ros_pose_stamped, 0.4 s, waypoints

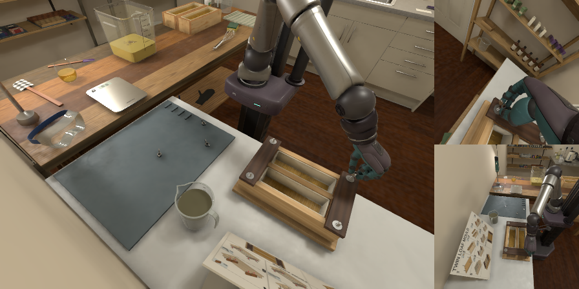R 320 497 134, 0 0 -100, -4 100 0, 7, tips 14 34 125, 23 56 125, 6 56 125, -10 43 55, -22 42 51. Base. Camera 848 344 625, -55 -35 -76, -59 81 5
pose: {position: {x: 0.3203, y: 0.4975, z: 0.1341}, orientation: {x: -0.022, y: 1.000, z: 0.000, w: 0.001}}
gripper: {position: 0.0068}
thumb: {thumb_x: 0.0144, thumb_y: 0.0341, thumb_z: 0.1247}
index: {index_x: 0.0231, index_y: 0.0560, index_z: 0.1255}
middle: {middle_x: 0.0062, middle_y: 0.0558, middle_z: 0.1253}
ring: {ring_x: -0.0099, ring_y: 0.0430, ring_z: 0.0555}
little: {little_x: -0.0220, little_y: 0.0421, little_z: 0.0507}
base: {forward: 0.0000, left: 0.0000, turn_left: 0.000}

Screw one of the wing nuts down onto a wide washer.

pose: {position: {x: 0.3203, y: 0.4975, z: 0.1301}, orientation: {x: -0.015, y: 1.000, z: 0.002, w: 0.002}}
gripper: {position: 0.0000}
thumb: {thumb_x: 0.0167, thumb_y: 0.0506, thumb_z: 0.1193}
index: {index_x: 0.0213, index_y: 0.0462, index_z: 0.1217}
middle: {middle_x: 0.0055, middle_y: 0.0496, middle_z: 0.1226}
ring: {ring_x: -0.0101, ring_y: 0.0428, ring_z: 0.0556}
little: {little_x: -0.0216, little_y: 0.0416, little_z: 0.0511}
base: {forward: -0.0006, left: 0.0002, turn_left: 0.000}
